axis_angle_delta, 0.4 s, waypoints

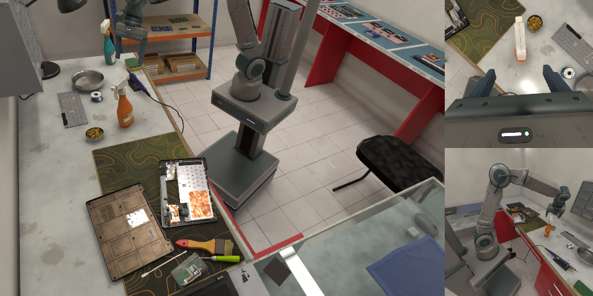R 524 -279 1043, 39 18 -90, 43 -90 1, 86. Base. Camera 1114 617 1615, -59 -39 -71, -64 76 12

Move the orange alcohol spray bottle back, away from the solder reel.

position: -3.0 -1.0 2.1; gripper: 9.0
base: 0.0 0.0 0.0
